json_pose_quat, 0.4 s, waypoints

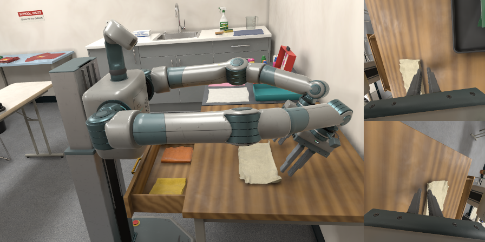R 664 -129 858, -54 0 -84, -84 0 54, 21. L 665 96 857, -53 0 -85, 85 1 -53, 18. Base. Camera 471 -1057 1497, -16 89 -42, 99 14 -9
{"right": {"position": [0.664, -0.129, 0.858], "rotation": [0.196, 0.680, -0.678, -0.199], "gripper": 0.021}, "left": {"position": [0.665, 0.096, 0.857], "rotation": [0.196, -0.678, -0.681, 0.194], "gripper": 0.018}, "base": [0.000, 0.000, 0.000]}

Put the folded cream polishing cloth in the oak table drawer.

{"right": {"position": [0.682, -0.129, 0.893], "rotation": [0.167, 0.687, -0.688, -0.167], "gripper": 0.033}, "left": {"position": [0.684, 0.096, 0.892], "rotation": [0.167, -0.688, -0.687, 0.163], "gripper": 0.033}}
